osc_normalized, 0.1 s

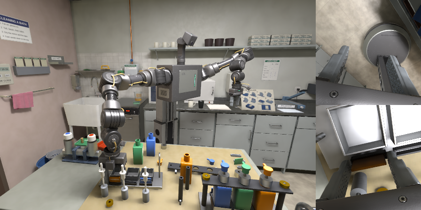R 318 -725 55, 0 1 -100, 69 73 0, 57. L 398 236 261, 0 0 -100, -18 -98 0, 60. Base. Camera 901 -960 553, -74 62 -25, 65 76 0

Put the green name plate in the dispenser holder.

[0.003, 0.004, 0.048, 0.000, 0.000, 0.000, -0.16, 0.000, 0.000, 0.000, 0.000, 0.000, 0.000, -0.09, 0.000, 0.000, 0.000]
